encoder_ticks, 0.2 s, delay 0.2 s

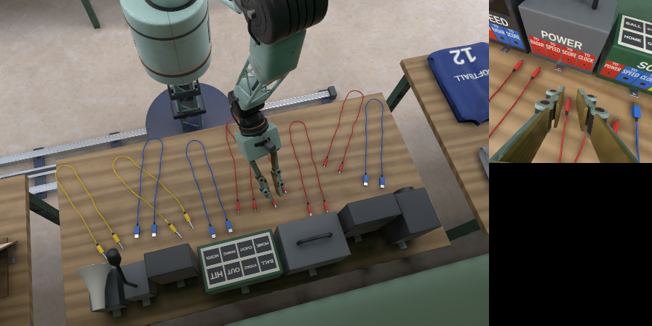R joints 74 61 137 3 -58 1, 214 -683 89, 14 -63 -76, -98 -22 0, 25. Torso joints 286. Base. Camera -7 -1044 1302, 12 37 -92, 97 -25 2
2888,2744,3603,2079,1388,2062,25,286,0,0,2048

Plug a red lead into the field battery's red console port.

2876,2784,3585,2104,1367,2077,25,286,0,0,2048
